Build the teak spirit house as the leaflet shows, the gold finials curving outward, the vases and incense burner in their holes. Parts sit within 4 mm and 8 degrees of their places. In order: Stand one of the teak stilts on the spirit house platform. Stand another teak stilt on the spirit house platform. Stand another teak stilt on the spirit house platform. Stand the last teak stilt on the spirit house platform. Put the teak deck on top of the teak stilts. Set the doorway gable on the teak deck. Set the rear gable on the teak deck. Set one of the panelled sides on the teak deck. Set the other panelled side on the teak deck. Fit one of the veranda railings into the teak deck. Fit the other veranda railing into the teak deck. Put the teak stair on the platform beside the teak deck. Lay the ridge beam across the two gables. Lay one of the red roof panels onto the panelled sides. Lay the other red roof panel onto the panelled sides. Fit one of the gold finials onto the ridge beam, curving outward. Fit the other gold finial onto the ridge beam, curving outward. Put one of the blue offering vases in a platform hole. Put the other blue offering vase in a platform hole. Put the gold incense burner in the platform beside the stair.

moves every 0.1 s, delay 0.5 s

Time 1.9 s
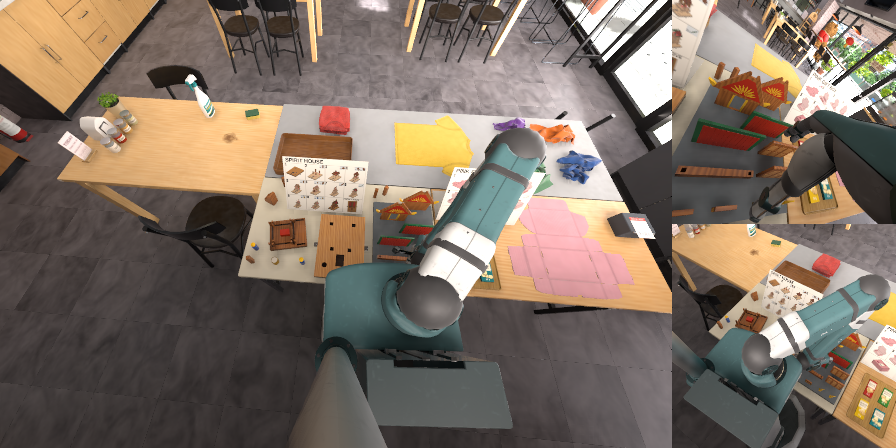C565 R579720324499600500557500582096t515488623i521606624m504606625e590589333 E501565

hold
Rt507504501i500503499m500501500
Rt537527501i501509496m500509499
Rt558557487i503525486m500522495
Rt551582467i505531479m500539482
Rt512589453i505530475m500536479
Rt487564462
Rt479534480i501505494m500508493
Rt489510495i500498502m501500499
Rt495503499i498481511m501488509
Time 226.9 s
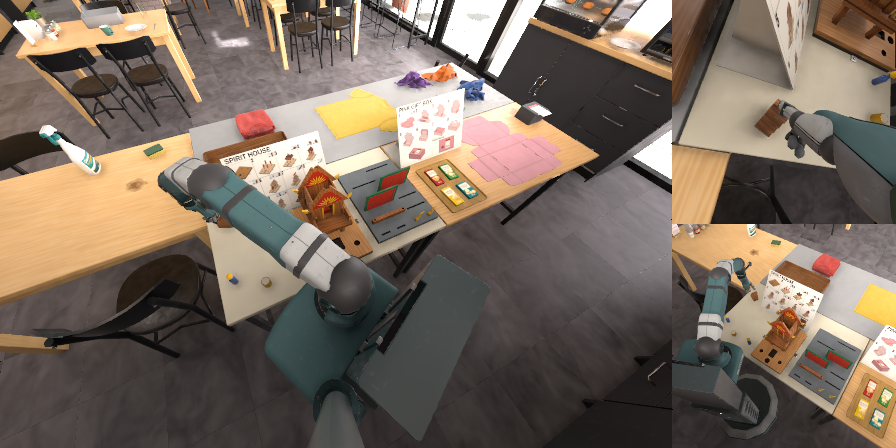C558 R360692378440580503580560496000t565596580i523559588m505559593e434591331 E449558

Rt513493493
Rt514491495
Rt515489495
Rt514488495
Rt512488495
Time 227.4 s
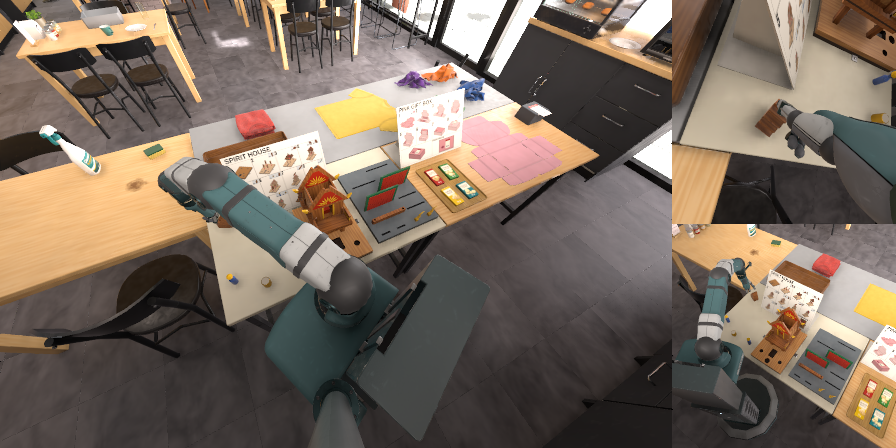C558 R360692378440580503580560496000t571593576i523559588m505559593e434591331 E449558

Rt510489496
hold
hold
R501505500t500499500
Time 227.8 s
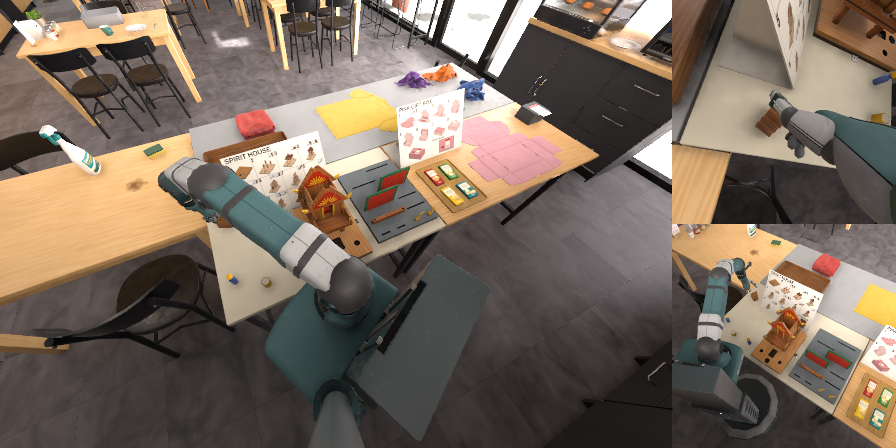C558 R360692378440580503580560496000t587582569i523559588m505559593e434591331 E449558

R502511500
R501519500
R501525500
R500525500
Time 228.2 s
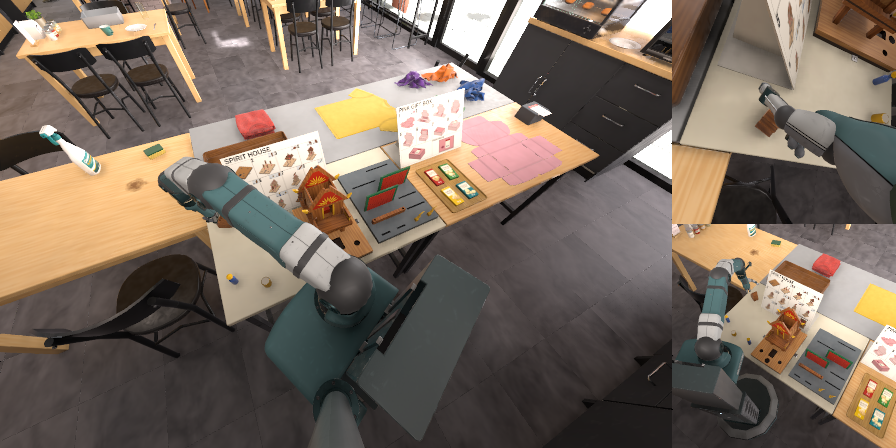C558 R360692378440580503580560496000t598571564i523559588m505559593e434591331 E449558

R500523500
R500516501t499501500
R500510502
hold
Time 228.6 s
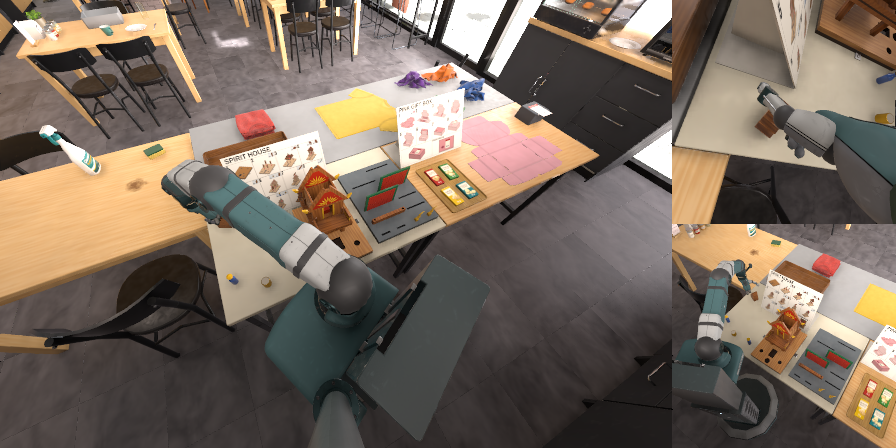C558 R361698378440580503580560496000t598570565i523559588m505559593e433596332 E449558

hold
R501500500
Rt499500500
Rt490509503
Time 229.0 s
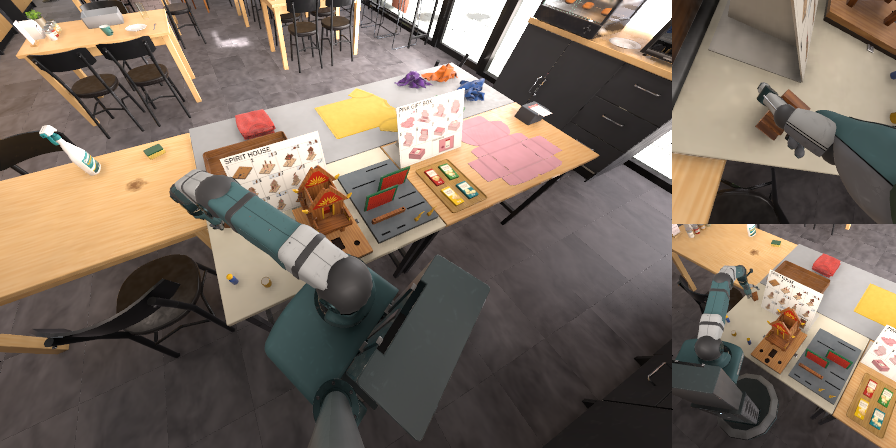C558 R361707378440580503580560496000t597571565i523559588m505559593e433602332 E449558

Rt476517505
hold
Rt483510502
Rt488505502
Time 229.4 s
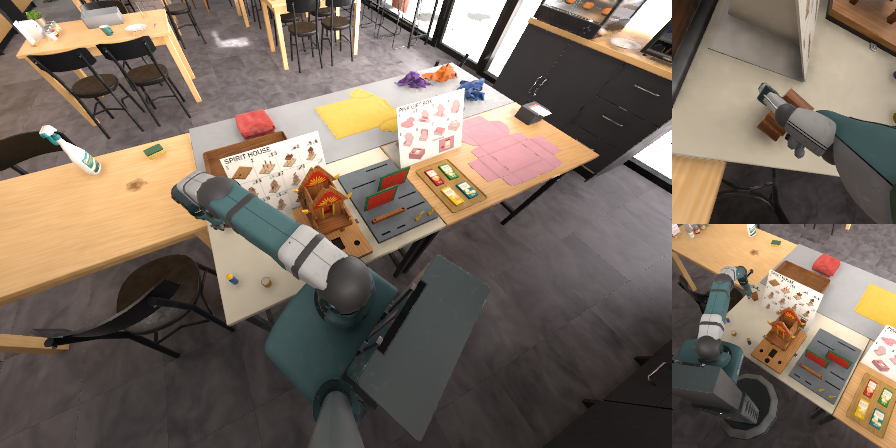C558 R361708378440580503580560496000t597571565i523559588m505559593e433602332 E449558

Rt487505503
Rt482506502
Rt477508502
Rt472508501
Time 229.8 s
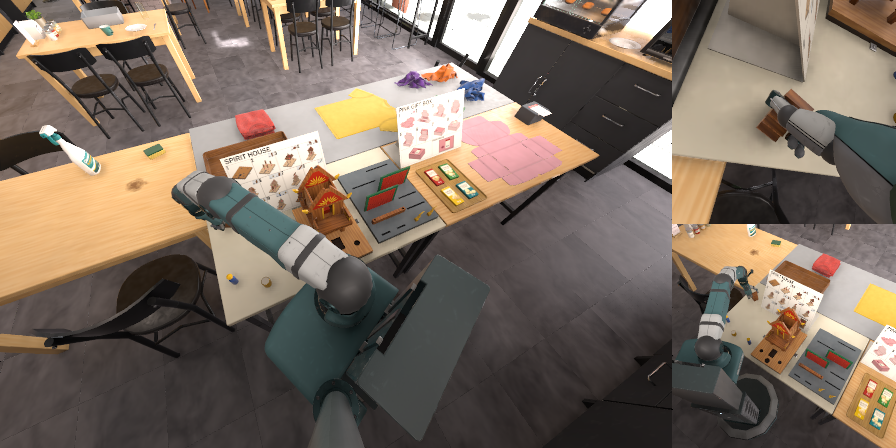C558 R361708378440580503580560496000t579585569i522559588m505559593e433602332 E449558

Rt471508500
hold
hold
R499496500
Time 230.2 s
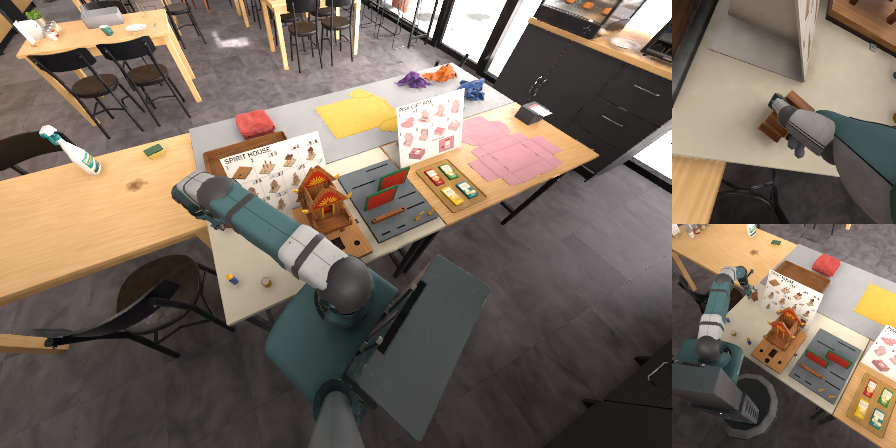C558 R361707378440580503580560496000t577585571i522559588m505559593e433602332 E449558

R499490500
R499485500t473510495
R500483500
R501488500
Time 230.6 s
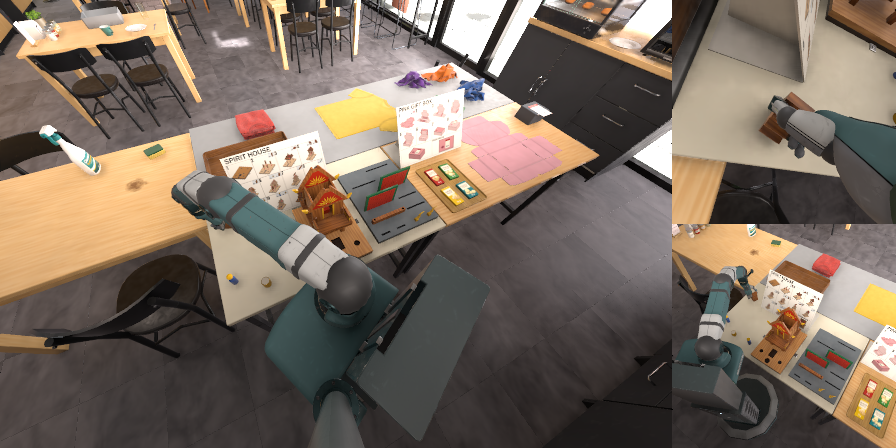C558 R361707378440580503580560496000t575584573i522559588m505559593e433602332 E449558

R500493500
hold
R500499500t473510497
hold
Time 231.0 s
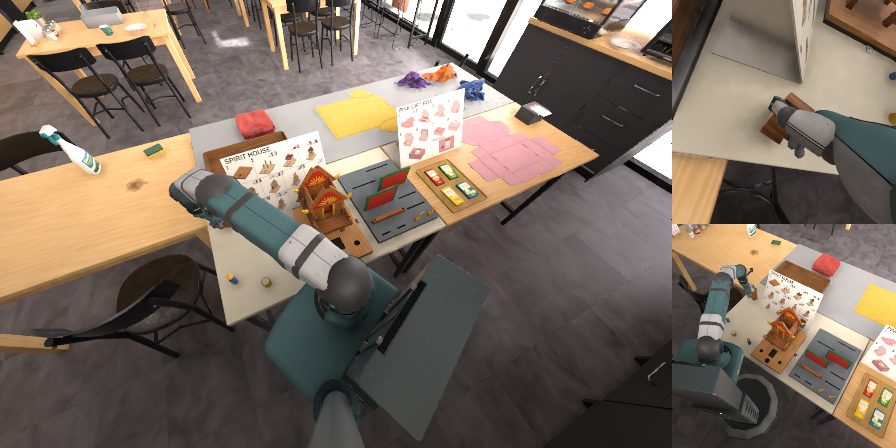C558 R361702378440580503580560496000t575584572i522559589m505559593e433598332 E449558

hold
R501494500500499500500
R501486499500498500500
R501475499500496500500
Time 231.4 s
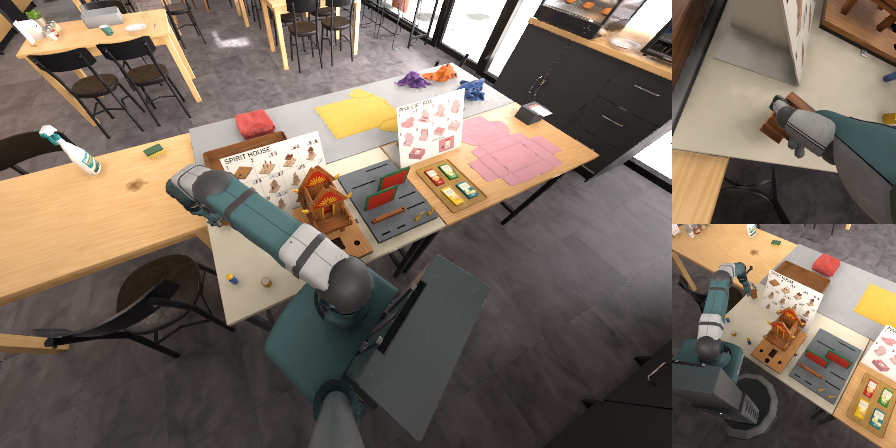C558 R361700378440580503580560496000t575584571i522559589m505559593e434597332 E449558

R502465498500493499500
R503455497500491499500
R503448497500490500500
R503445497500490500500
R503446497500490499500
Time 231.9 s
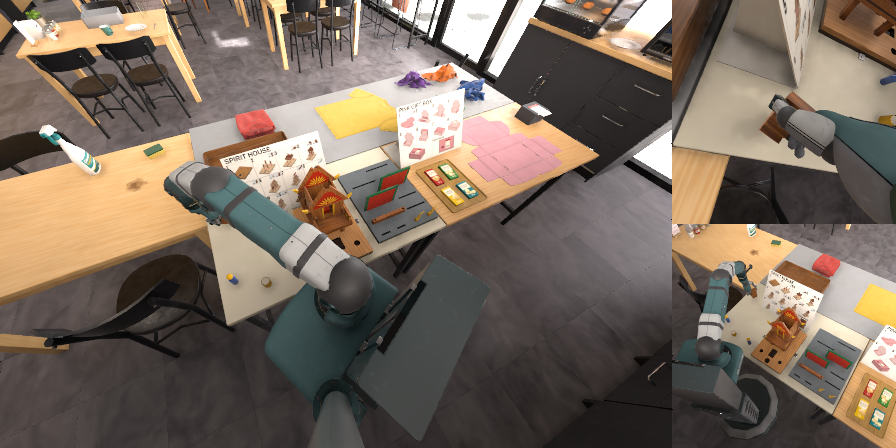C558 R361694378440580501580560499000t575585571i522559589m505559593e435592331 E449558

R503447498500490499500
R503446498500490499500
R505446497500490499500
R507447497500489500500
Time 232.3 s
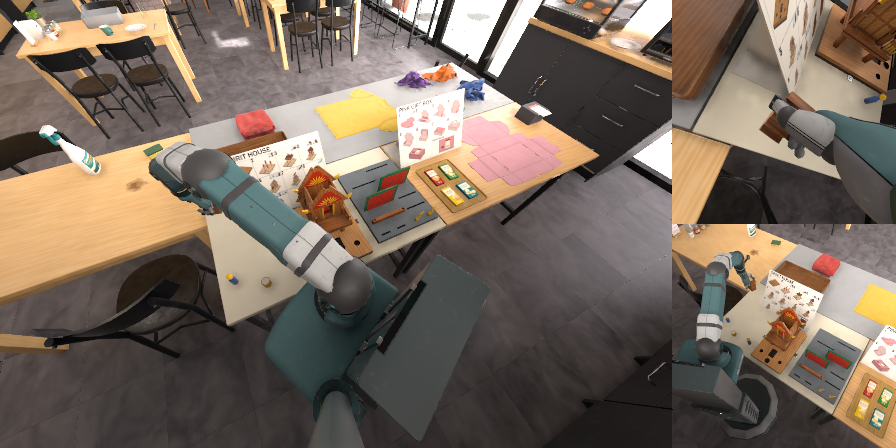C558 R362673376440580493579561510000t575585571i522559589m505559593e439577329 E449558

R513448496500489500500
R519451495500489499500
R527455493500488499500
R535462492500486499500
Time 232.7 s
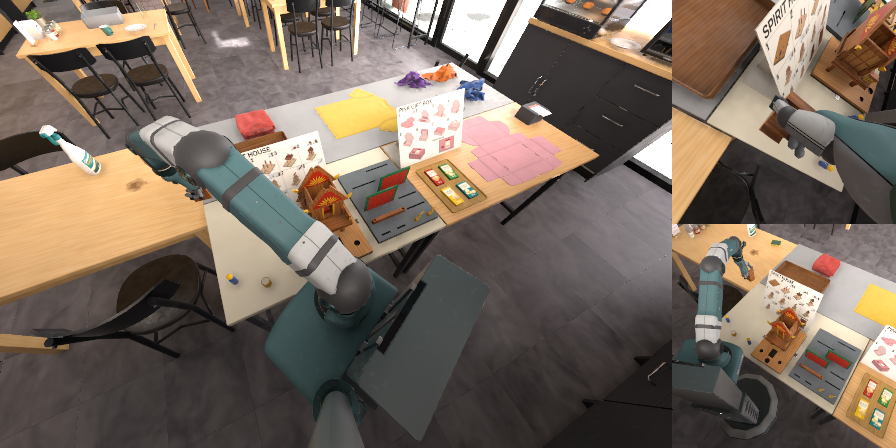C558 R364649375442580484577560522000t575585571i522559589m505559593e445566326 E449558

R542469491500485499500
R546477490500484499500
R549484489500484499500
R550489489500484499500
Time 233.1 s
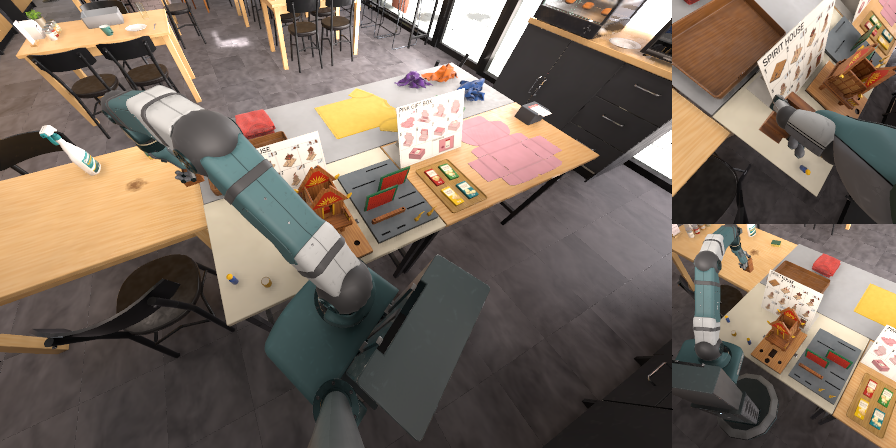C558 R373628372446580474572560535000t575585571i522559589m505559593e454554322 E449558

R551493490500484499500
R552496491499484499500
R552496491499485499500
R552496490499485499500
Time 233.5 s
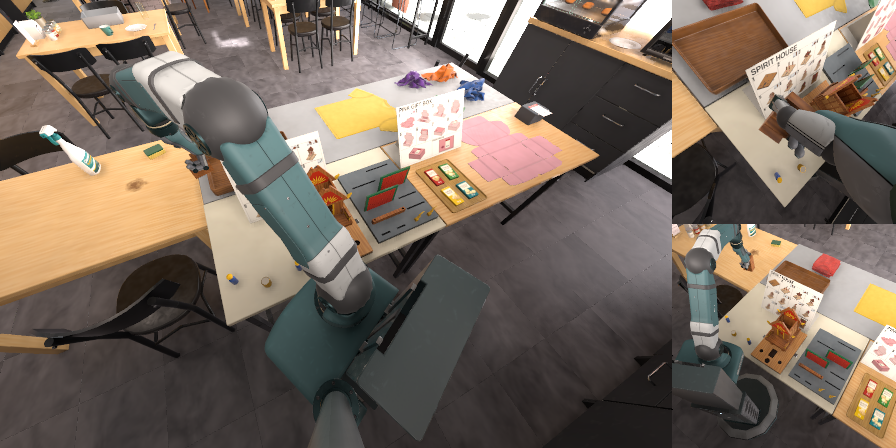C558 R393617367453580462562560550000t575585571i522559589m505559593e469541314 E449558

R552497491500486500500
R552497491500486500500
R552496491499487499500
R552496492499488499500
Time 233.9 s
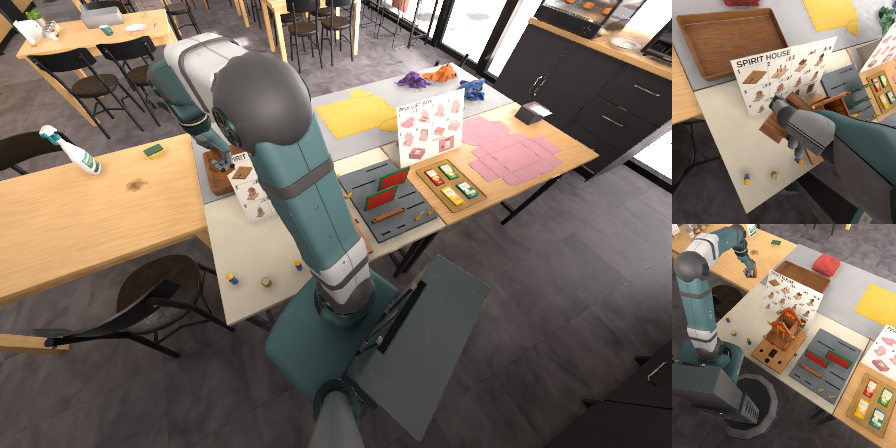C558 R416614363464580452549560563000t575585571i522559589m505559593e484533306 E449558

R552497492500488500500
R552496492500489500500
R552496492499490500500
R552497492499490500500
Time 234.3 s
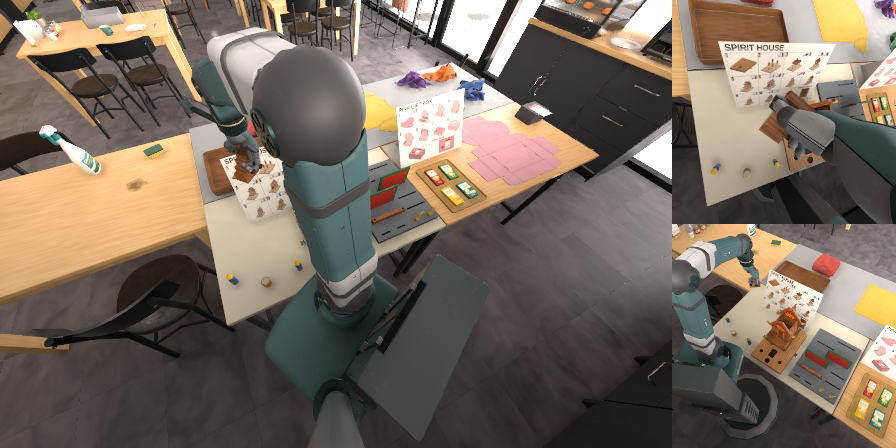C558 R439613359475580445535561572000t575585571i522559589m505559593e496529296 E449558

R552497491499491500500
R552498491500493500500
R551504491500493500500
R550510492500494500500
